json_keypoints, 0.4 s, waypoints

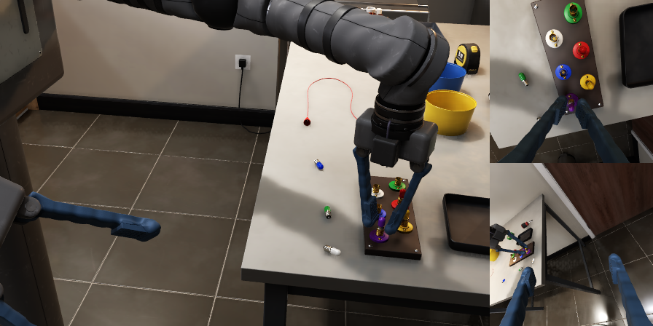R 438 -369 171, 75 28 -60, 1 -91 -42, 124. L 682 -24 46, 1 -1 -100, 94 -33 2, 16. Camera 624 -707 547, -18 83 -53, 98 22 1
{"right": {"points": [347.6, -403.2, 242.8, 437.3, -304.0, 201.3, 438.4, -434.8, 141.1]}, "left": {"points": [680.5, -23.2, 166.0, 699.5, -29.9, 46.3, 665.1, -17.9, 45.7]}}

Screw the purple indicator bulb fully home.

{"right": {"points": [347.6, -403.0, 242.9, 437.2, -303.9, 201.4, 438.4, -434.7, 141.2]}, "left": {"points": [680.6, -23.4, 165.9, 696.5, -12.7, 46.1, 668.2, -35.6, 45.8]}}
